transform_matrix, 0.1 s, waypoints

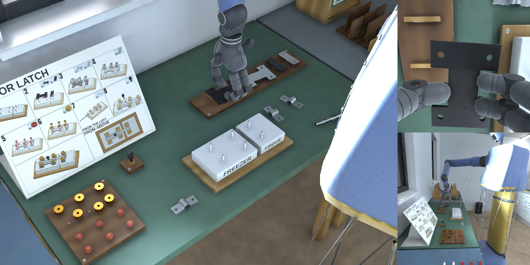R 581 -298 101, 1 0 -100, -91 41 -1, 28, tips 0 -27 159, 15 24 161, -15 24 161. Base. Camera 49 766 1111, 36 -61 -71, -86 -52 1
matrix: -0.411 -0.911 0.009 0.581 -0.911 0.411 0.004 -0.298 -0.007 -0.007 -1.000 0.101; gripper: 0.028; thumb: 0.000 -0.027 0.159; index: 0.015 0.024 0.161; middle: -0.015 0.024 0.161
base: 0.000 0.000 0.000

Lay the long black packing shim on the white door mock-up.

matrix: -0.427 -0.904 0.007 0.540 -0.904 0.427 0.003 -0.233 -0.006 -0.005 -1.000 0.106; gripper: 0.013; thumb: 0.000 -0.017 0.154; index: 0.015 0.017 0.158; middle: -0.015 0.017 0.158
